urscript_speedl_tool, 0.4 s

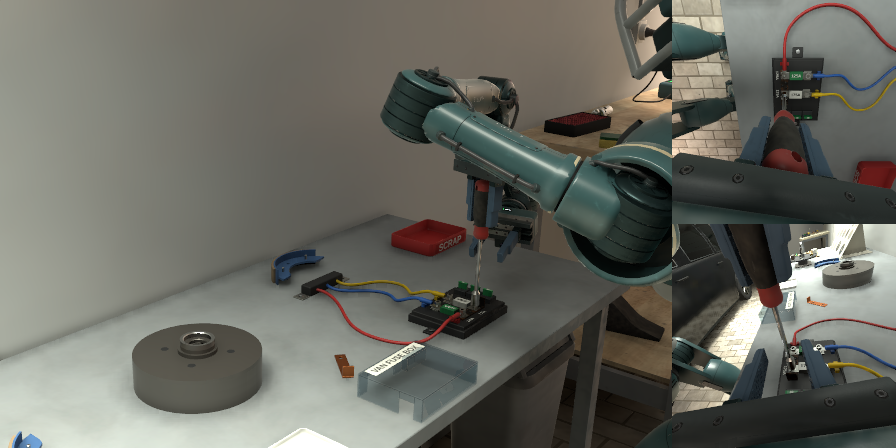R 284 535 1484, -46 29 -84, -88 0 48, 42. L 262 455 1441, -1 100 0, -61 0 79, 34. Base. Camera 652, 1 31 95, 100 -2 0

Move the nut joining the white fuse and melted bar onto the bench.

speedl(in_tool([0.000, 0.000, 0.000, 0.00, 0.00, 0.00]), a=5) # right
rq_move(158) # right
speedl(in_tool([0.027, -0.019, -0.067, 0.00, 0.00, -0.01]), a=5) # left
rq_move(255) # left
set_base([0.000, 0.000, 0.000])
